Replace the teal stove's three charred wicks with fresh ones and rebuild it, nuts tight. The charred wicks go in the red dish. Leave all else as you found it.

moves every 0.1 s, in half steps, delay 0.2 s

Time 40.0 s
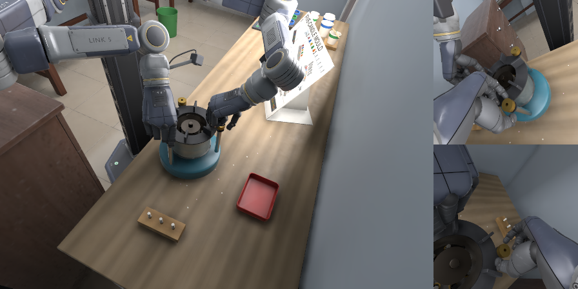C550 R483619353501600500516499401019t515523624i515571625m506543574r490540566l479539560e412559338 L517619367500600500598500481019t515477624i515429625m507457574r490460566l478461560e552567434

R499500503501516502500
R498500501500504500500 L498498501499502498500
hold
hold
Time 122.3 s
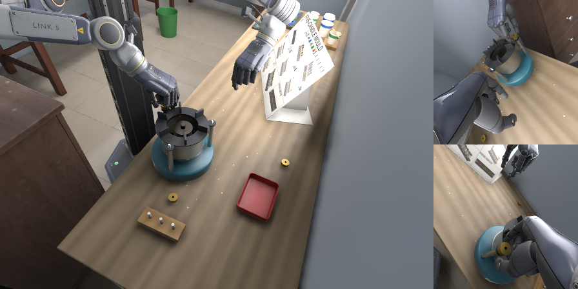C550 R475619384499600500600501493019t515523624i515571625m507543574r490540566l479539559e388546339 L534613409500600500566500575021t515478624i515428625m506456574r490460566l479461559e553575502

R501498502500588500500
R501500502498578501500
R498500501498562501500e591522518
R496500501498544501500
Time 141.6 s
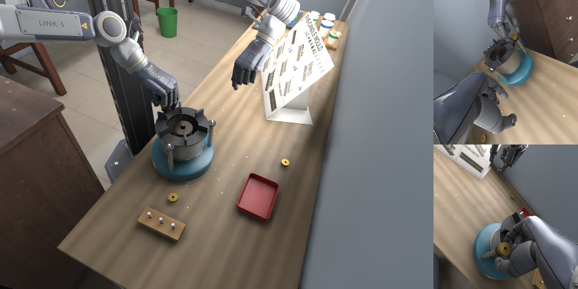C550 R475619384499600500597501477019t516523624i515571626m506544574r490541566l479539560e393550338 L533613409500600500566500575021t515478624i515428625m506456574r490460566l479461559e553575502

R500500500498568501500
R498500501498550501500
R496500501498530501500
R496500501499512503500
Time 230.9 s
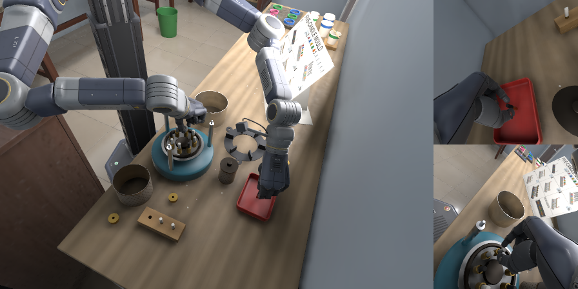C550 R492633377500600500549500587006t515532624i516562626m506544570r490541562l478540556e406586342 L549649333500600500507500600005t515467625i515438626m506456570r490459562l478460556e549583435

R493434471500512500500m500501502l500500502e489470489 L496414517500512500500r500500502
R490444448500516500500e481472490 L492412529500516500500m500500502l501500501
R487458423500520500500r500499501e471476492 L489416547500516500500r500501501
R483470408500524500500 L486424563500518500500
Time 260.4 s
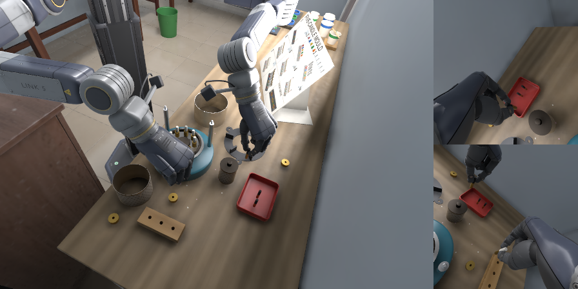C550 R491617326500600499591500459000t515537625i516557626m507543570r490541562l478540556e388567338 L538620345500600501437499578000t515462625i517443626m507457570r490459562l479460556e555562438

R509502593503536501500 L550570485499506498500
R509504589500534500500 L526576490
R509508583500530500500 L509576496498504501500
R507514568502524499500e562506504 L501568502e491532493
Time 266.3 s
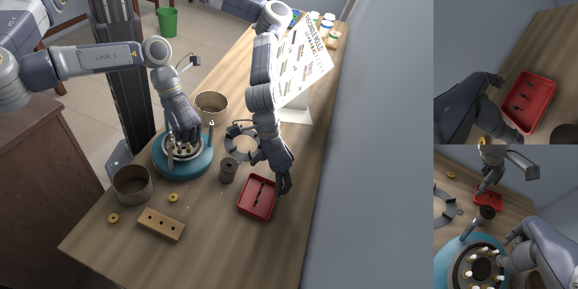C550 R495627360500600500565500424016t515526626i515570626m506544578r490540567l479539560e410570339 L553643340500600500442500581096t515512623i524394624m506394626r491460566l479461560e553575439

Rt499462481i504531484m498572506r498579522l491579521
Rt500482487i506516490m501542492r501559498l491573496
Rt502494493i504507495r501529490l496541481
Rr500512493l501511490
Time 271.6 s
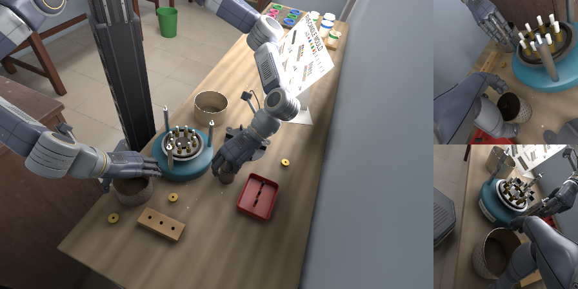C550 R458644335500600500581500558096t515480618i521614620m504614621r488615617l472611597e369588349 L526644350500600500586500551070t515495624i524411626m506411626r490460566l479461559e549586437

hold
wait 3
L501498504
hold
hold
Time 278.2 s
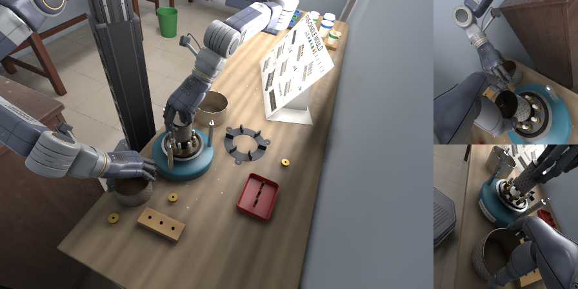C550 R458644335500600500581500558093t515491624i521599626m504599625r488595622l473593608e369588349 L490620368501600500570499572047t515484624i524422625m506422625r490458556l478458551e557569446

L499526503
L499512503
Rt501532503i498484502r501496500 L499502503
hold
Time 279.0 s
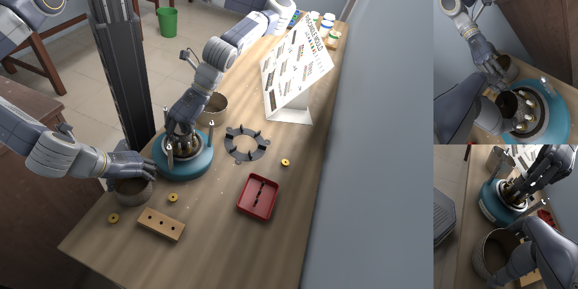C550 R458644335500600500581500558093t516491624i521599626m504599625r488595622l473593608e369588349 L490628368501600500570499572047t515484624i524422625m506422625r490458556l478458551e557573446

Lt500502500i500497500m500497500
L501490502t500503500i500496500m500496500
Rt499532503 L499478503t500508500i500492500m500493500r500501502l500501501
L499464503t500509500i500492500m500492500r500503503l501503503
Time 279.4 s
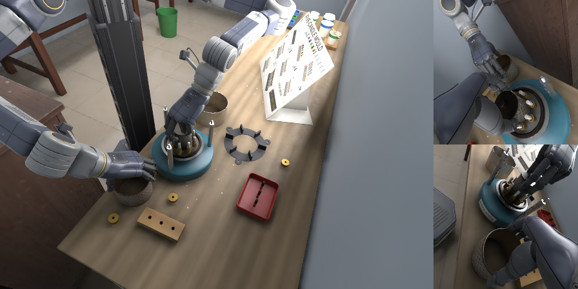C550 R458644335500600500581500558093t516491624i521599626m504599625r488595622l473593608e369588349 L490628368501600500570499572052t515487624i524420625m506420625r490458556l478458551e557573446

L499456503t500506500r500501506l500501504
L501454502r500501504l500501503
L499460503r500500503l501501505
L499476503r500500502
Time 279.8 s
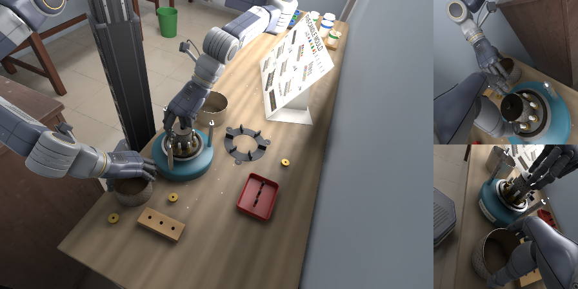C550 R458644335500600500581500558093t516491624i521599626m504599625r488595622l473593608e369588349 L490622368501600500570499572069t515495625i524412625m507411625r490460560l478460554e557570446

Rt498531503 Lr500500502l501500504
L501498502r500500502l500500502
Lr500500502
hold
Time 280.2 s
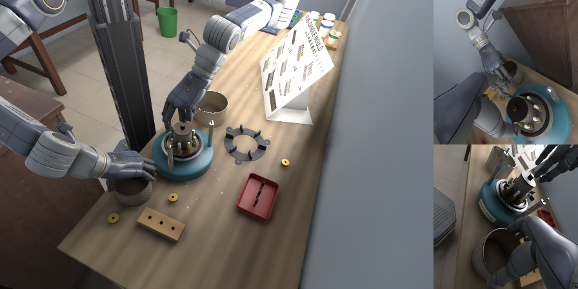C550 R458644335500600500581500558093t516491624i521599626m504599625r488595622l473593608e369588349 L490616368501600500570499572070t515496624i524411625m507411625r490460564l479461559e557568446

Lt500505500i499493499m500497500r500500502
Lt500518497i499479494m499486497r499501512l500501505
Lt498530491i498469488m499477493r497477541l499493529
Lt500532484i497471485m498470487r495435545l494460544
Lt499522485i498480487m498474486r498412520l489422522
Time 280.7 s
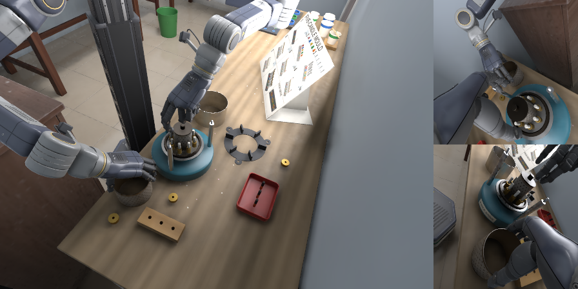C550 R458644335500600500581500558093t515491624i521599626m504599625r488595622l473593608e369588349 L490616368501600500570499572094t515508623i523396622m506401624r490461575l479462564e557568446

Li499490493m499483490l489426494
Lt501505494l496457479
Lr501492495l501486487
R501496502 L499496503500502500500t501497503i500504503m500503503r500501502l503498498
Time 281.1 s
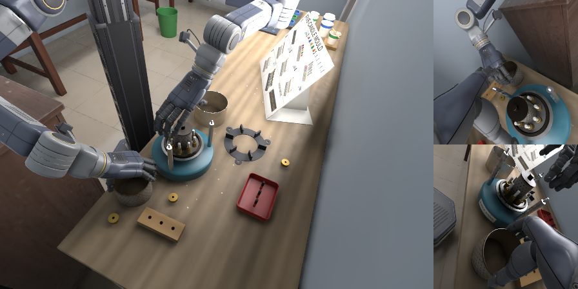C550 R458644335500600500581500558093t515491624i521599626m504599625r488595622l473593608e369588349 L490616368501600501570499572096t514536607i521370607m504371609r487374607l467383592e557568446

R501484502500498500500e504488494 L503484512500506500500t500498502i500502501m500501500e504490505
R501468502500496500500e503478490 L509472524500512500500t500498503i500503503m500503503r500502502e507486517
R501446504500490500500e508474486 L518472545500520500500t500499501i500501501m500501501r500501501
R502426506500482500500e514464480 L525480563500528500500t500496503i500503502m500502501
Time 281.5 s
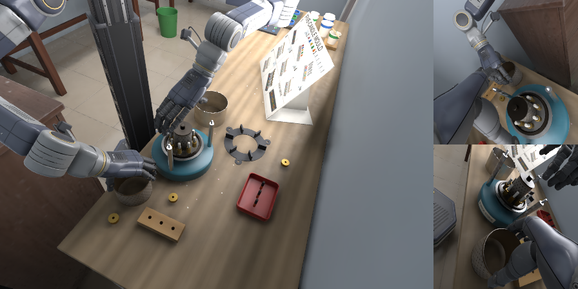C550 R458642334500600500581500559093t515491624i520599626m504599625r488595622l473593608e369587349 L491614369501600501572499569096t515534608i521373609m504372610r487372607l470377586e558567446

R506408509500472500500e522452474 L530488572501534502500t500499500i500502501m500501500
R509398512500468500500e532448472 L531492574501536502500t500500501i500500501
R515398516500466500500e541448473 L530496572500536500500t500501500i500499500m500500501
R519404521500464500500e550448474 L529500568500536500500
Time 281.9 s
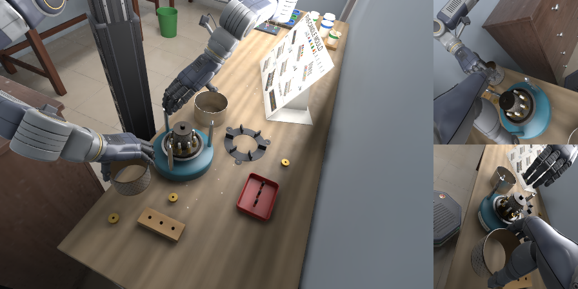C550 R458625335500600500570500571093t515491624i520599626m504599625r488595622l473593608e372579345 L496610382501600500585499552096t515532610i521375611m504374611r487373608l470378587e560568456

R525412531500462500500e560454477 L526502567503538501500
R534420538501462502500e565458481 L526504565502538499500
R545436549501464502500e575462483 L527510563500536500500
R553456559500466500500e575472488 L527516563503536501500
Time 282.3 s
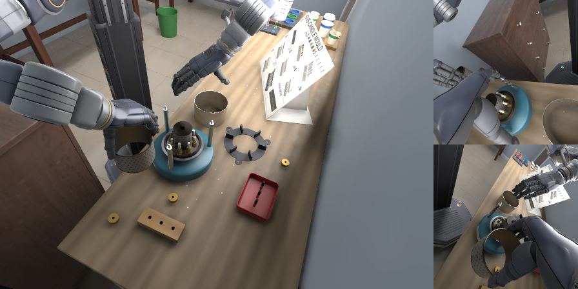C550 R463604341500600500548500588093t515491624i520599626m504599625r488595622l473593608e381568340 L502610397501600500597499526096t515533610i521374611m504374612r487373608l470378587e561571468

R562476566500464500500 L524526561502538499500
R566490571500464500500t498530504i500483503m500485501 L523536558500536500500
R564500569500468500500e588494506 L522550550500536500500e491516521
R557510564500474500500e577494511 L515562539502536499500
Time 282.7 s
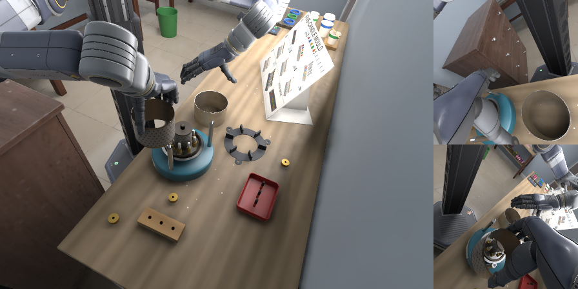C550 R476596353500600500522500598093t515491624i520599626m504599625r488595622l473593608e398562337 L508615410500600499600500498096t515533610i521374611m504374612r487373608l470378587e560576476

R546516553500478500500e565502511 L508566527502532499500e497512497
R535520540501484497500t501531504i499485502m500487500e552510512 L504564516500526500500e493526492
R520526522501490497500e529512508 L500552506500518500500e492528490
R504528509 L496540501500510500500e494520491
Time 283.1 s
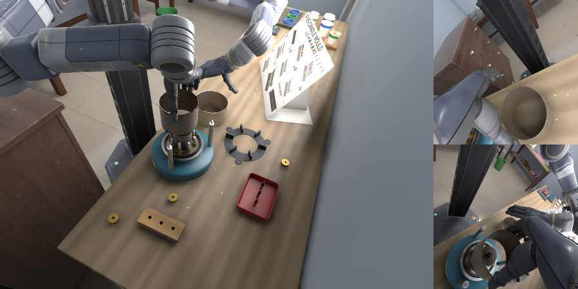C550 R488599366499600500502500600094t514489623i521598626m504598626r488594622l473593608e416561339 L512628418500600500596500473096t515533610i521374611m504374612r487373608l470378587e559580479

R496518501500498500500 L496520501
L496506501
hold
L498498501
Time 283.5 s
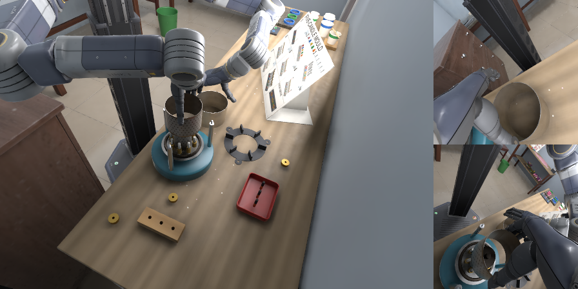C550 R490604368500600500499500600094t515489623i521598626m504598626r488594622l473593608e419564340 L512636418500600500594500466096t515533610i521374611m504374612r487373608l470378587e557584478

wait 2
L497498499
R496498500
hold
R496498501
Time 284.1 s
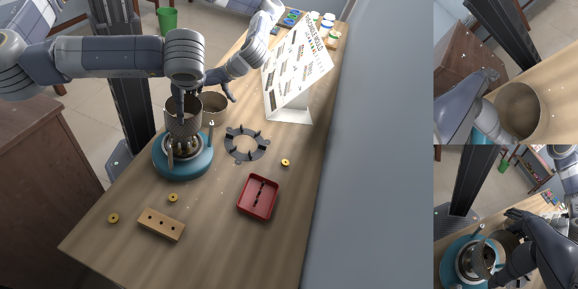C550 R490604368500600500499500600094t515489623i521598626m504598626r488594622l473593608e419564340 L512636418500600500594500467096t515533610i521374611m504374612r487373608l470378587e557584478

hold
hold
R497516503 L498512501
R495534504t501531504i499485502r500496500 L498526501
R493544505 L498530501
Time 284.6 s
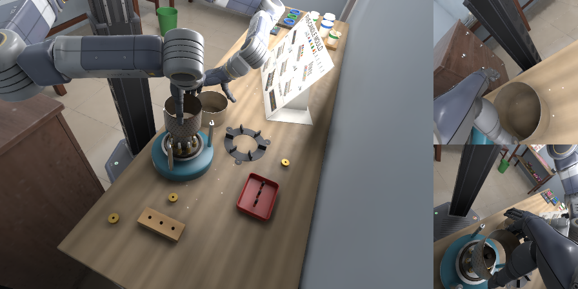C550 R490604368500600500499500600094t515489623i521598626m504598626r488594622l473593608e419564340 L512636418500600500594500467096t515533610i521374611m504374612r487373608l470378587e557584478

R493544505 L496528501
R495544504e496520501 L496526501
R497544503e494518502 L498520501
R497544503e497522503 L498510501
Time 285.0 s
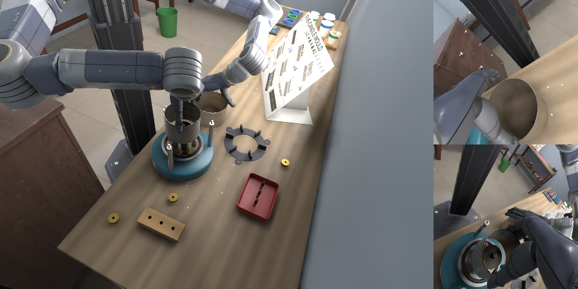C550 R489613369500600500499500600094t516489623i521598626m503598626r488594622l473593608e418569340 L512642418500600500594500467096t515533610i521374611m504374612r487373608l470378587e556587478

R496542501e501520504
R497534499 L498500501
R498522501
R497512503
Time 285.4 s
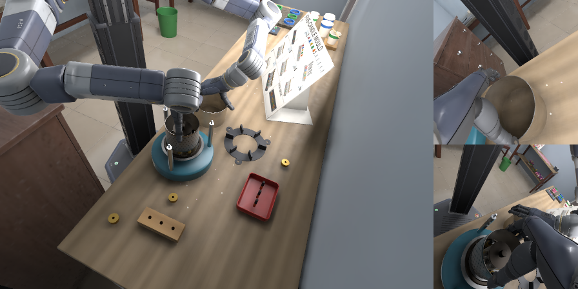C550 R489623369500600500499500600094t516489623i521598626m503598626r488594622l473593608e417573341 L512645418500600500594500467096t515533610i521374611m504374612r487373608l470378587e556588478

hold
hold
Lt500495504i500506505m500505504r500505504l501505505
Rt499531504m501487500
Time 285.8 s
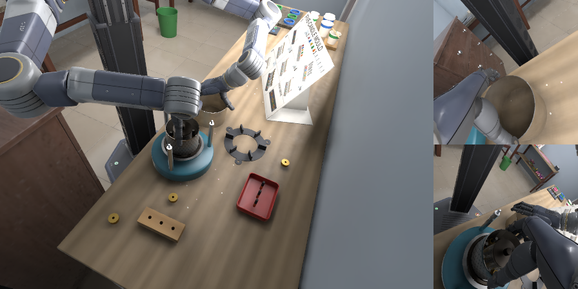C550 R489626369500600500499500600094t516489623i521598626m503598626r487594622l473593608e417575341 L512645418500600500594500467096t515533610i521374611m504374612r487373608l470378587e556588478

Li500507505m500506504r500505504l501504504
Lt500501499i500507505m500506504r500505504l501503503
Lt500503497i500507504m500505504r500505504l501503503
Li500501500m500505503r500505504l500504504
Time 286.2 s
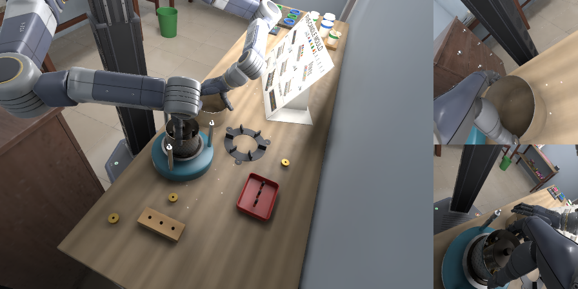C550 R489626369500600500499500600094t515489623i521598626m504598626r487594622l473593608e417575341 L512645418500600500594500467096t515529614i521381616m504380617r487379612l471383592e556588478

Lm500505503r500506504l500505504
Lm500505503r500506504l500505504
Lm500504503r500507503l500504503
Lm499500500r500503501l500503502
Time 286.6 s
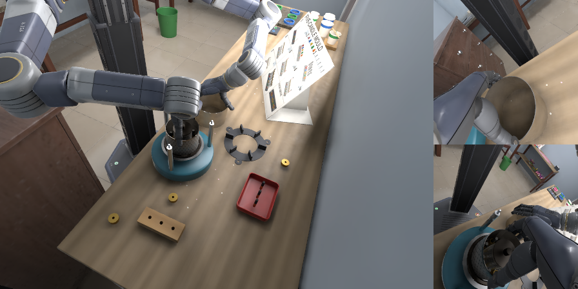C550 R489626369500600500499500600094t515489623i521598626m504598626r488594622l473593608e417575341 L512645418500600500594500467096t515532611i521383617m504386621r487386618l472389597e556588478

Lt500494504i500504502m500502500
Lt500487507i500508503m500504500
Lt500484508i500510504m500506501
Lm500507501
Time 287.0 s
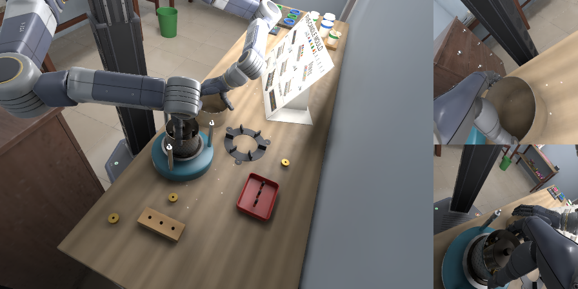C550 R489626369500600500499500600094t515489623i521598626m504598626r488594622l473593608e417575341 L512645418500600500594500467096t516529613i521385618m504388622r487390620l472392600e556588478

Lt499488505i499513506m500513504r500504502l500504503
Li499514506
Lt498490503l500503502
Li500515505
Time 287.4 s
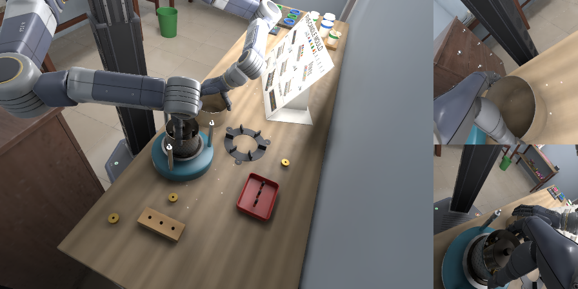C550 R489626369500600500499500600094t515489623i521598626m504598626r488594622l473593608e417575341 L512645418500600500594500467096t517522618i521385619m504388623r487392621l472394601e556588478

Rt498531504r501496500
Rt499515503i499493501m501494500r500498500l500501500 Lt496490503m501513502r500503501
R498500501t501500500i500499500m500499500r499500500l500501500
Rt500499499i500501500m500501500r500502500
Rt500498499i500503500m500503500r500503500l500502499 Lt496491503r501503501
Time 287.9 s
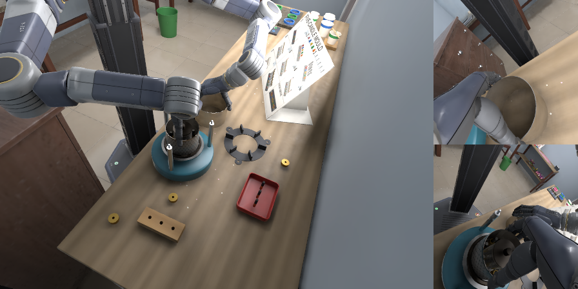C550 R489626369500600500499500600095t515488623i520598626m504598626r487594622l473593608e417575341 L512645418499600500594501467096t517522617i521386619m504388623r487393621l472397603e556588478

R498488501t500497498i500503499m500504500r500504500l500504498 L498492501
R498472501t500493495i500510495m500512496r500509500l500509496 L498478501t496492502i499515505
R496454500500504500500t500493496i500513493m500513495r500518495l499515492 L497456499499498498500e509478494
R488444498500510500500t500497498i501512494 L495436498e512468493
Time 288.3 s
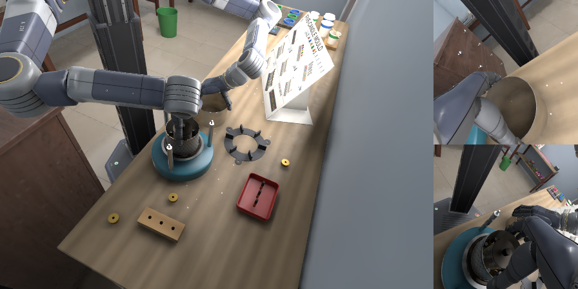C550 R489625369500600500499500600096t515485621i521600626m504602626r487598622l473594607e417575341 L512644418499600500594501467096t516523617i522386619m504388623r488393621l472397603e556588478

R475444491499520498500t501499500l500507496 L493416494500496500500e514462486
R457456483500530500500t500500501l500505496 L490402487500494500500e515458477
R444468477500534500500t499500500i500501500 L486398475500494500500e514456464
R439478475500536500500t499500500l499503498 L480402465500494500500i499515505r500504501e513454450
